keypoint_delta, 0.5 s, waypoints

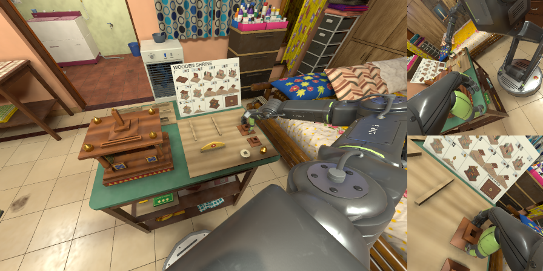R 242 553 566, 0 100 0, -27 0 96, 47, tips 16 15 125, 24 77 126, 6 77 126, -10 40 66, -21 39 59. L -435 311 46, 0 100 -2, -94 0 -35, 33, tips 15 -23 124, 24 -71 125, 6 -71 126, -10 -40 66, -21 -39 60. Base. Head -34 48. Camera 1351, 0 74 67, 100 0 0

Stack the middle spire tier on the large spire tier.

R500501500494501524507501479t503537489i498478495m499479493r500500497l500501498 L500500500504500501496500498t501499500i500501500m500500500r500500500l500500499 B500500500 E501500
